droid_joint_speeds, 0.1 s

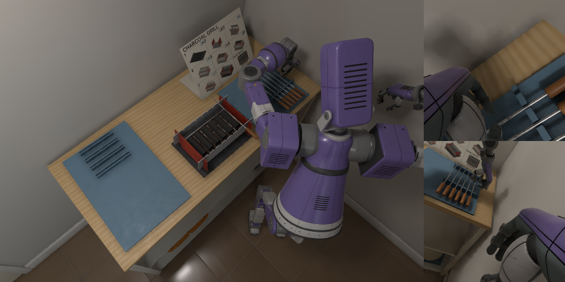R joints 113 104 -58 138 111 -71 2, 321 -287 252, 0 0 -100, 82 57 0, 28, tips 15 25 124, 23 69 125, 6 68 125, -10 40 66. L joints 109 25 -88 68 83 -70 3, 605 93 53, -26 22 -94, -72 60 34, 8, tips 18 -31 106, 18 -64 108, 7 -44 74, -10 -40 66. Torso joints 425. Base. Camera -434 389 1222, 46 4 -89, 11 -99 1

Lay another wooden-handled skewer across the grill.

[0.00, 0.00, 0.00, 0.00, 0.00, 0.00, 0.00, 0.71, 0.000, 0.000, 0.000, 0.000, 0.000, 0.000, 0.000, 0.000, 0.000, 0.000, 0.000, 0.000, -0.12, 0.02, -0.03, 0.02, -0.07, 0.11, 0.00, 0.91, 0.000, 0.000, 0.000, 0.000, 0.000, 0.000, 0.000, 0.000, 0.000, 0.000, 0.000, 0.000, 0.000, 0.000, 0.000, 0.00]
